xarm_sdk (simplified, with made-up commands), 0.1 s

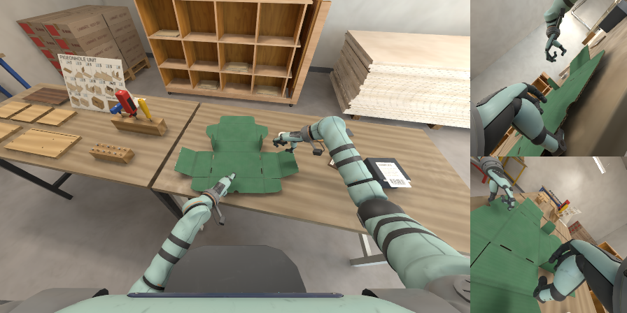R 540 -199 96, 8 16 -98, 41 90 18, 18, tips 14 18 91, 14 60 92, 5 37 62. L 409 17 22, 49 -30 -82, -70 43 -57, 37, tips 13 -5 95, 13 -73 96, 5 -37 62. Base. Head 0 49. Camera 93 -1 608, 62 0 -78, 0 -100 0
right.set_servo_cartesian([540.2, -199.4, 96.4, 169.7, 0.1, 155.5])
right.set_gripper_position(192)
right.move_thumb(13.9, 17.7, 90.9)
right.move_index(13.9, 60.3, 91.9)
right.move_middle(5.3, 36.7, 62.1)
left.set_servo_cartesian([409.1, 16.8, 22.3, -145.1, -0.2, -121.4])
left.set_gripper_position(393)
left.move_thumb(12.7, -5.2, 94.9)
left.move_index(12.7, -73.5, 95.6)
left.move_middle(5.1, -36.7, 62.2)
base.move(0.0, 0.0, 0.0)
head.move(0.1, 48.9)

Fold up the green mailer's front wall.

right.set_servo_cartesian([542.2, -148.1, 86.7, 174.0, 0.4, 160.2])
right.set_gripper_position(187)
right.move_thumb(14.0, 17.8, 90.9)
right.move_middle(5.4, 36.2, 62.7)
left.set_servo_cartesian([408.9, 16.6, 22.3, -145.1, -0.2, -121.4])
left.set_gripper_position(388)
left.move_thumb(13.3, -5.5, 94.9)
left.move_index(12.7, -73.3, 95.4)
left.move_middle(4.8, -36.7, 62.6)
base.move(0.0, 0.1, 0.0)
